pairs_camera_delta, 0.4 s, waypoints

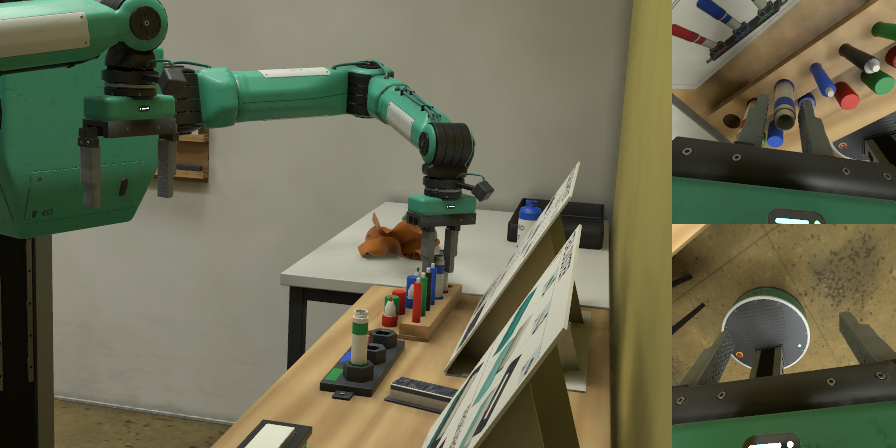R -257 -39 1210, -4 98 19, -58 13 -80, 110. L 174 71 1651, -4 98 18, -88 5 -47, 31. Base. Camera 453, 4 -98 -19

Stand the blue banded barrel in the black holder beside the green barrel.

R: position x=+0 y=+0 z=+0 | L: position x=+0 y=-1 z=+0 rotation rx=+0.0 ry=+0.0 rz=+0.1 grip=-17
